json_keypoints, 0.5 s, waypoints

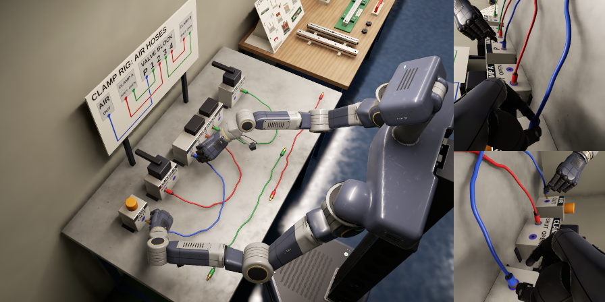R 640 48 85, 66 1 -75, -1 100 0, 16, tips 15 25 124, 15 69 125, 7 43 74, -10 40 66, -21 39 60. L 641 375 52, 66 -1 -75, 1 100 0, 3, tips 16 -34 124, 16 -59 126, 7 -45 63, -10 -43 56, -22 -42 51. Base. Camera 151 768 1357, 27 -51 -82, -87 -49 2
{"right": {"points": [561.0, 46.7, 175.5, 640.0, 29.5, 84.9, 639.6, 65.6, 84.9], "thumb": [14.7, 25.2, 124.0], "index": [14.8, 69.0, 125.2], "middle": [6.6, 43.5, 74.1], "ring": [-10.2, 40.2, 65.7], "little": [-21.3, 38.9, 59.6]}, "left": {"points": [561.9, 375.7, 142.2, 641.4, 386.2, 52.2, 641.2, 363.0, 52.3], "thumb": [16.3, -33.8, 123.8], "index": [15.6, -58.9, 126.1], "middle": [6.7, -45.0, 62.7], "ring": [-10.1, -43.3, 55.8], "little": [-21.9, -41.9, 51.3]}, "base": [0.0, 0.0, 0.000]}

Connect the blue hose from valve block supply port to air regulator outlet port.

{"right": {"points": [561.1, 46.9, 174.8, 640.4, 29.2, 84.6, 640.1, 65.7, 84.5], "thumb": [14.6, 25.3, 124.0], "index": [14.6, 68.5, 125.1], "middle": [6.5, 43.7, 74.3], "ring": [-10.3, 40.1, 65.7], "little": [-20.9, 38.9, 59.6]}, "left": {"points": [565.8, 382.2, 140.6, 647.2, 386.0, 51.9, 645.7, 366.1, 52.0], "thumb": [17.3, -41.9, 122.2], "index": [16.7, -50.3, 123.5], "middle": [6.7, -45.1, 62.7], "ring": [-10.3, -43.5, 55.5], "little": [-21.3, -41.1, 51.6]}}
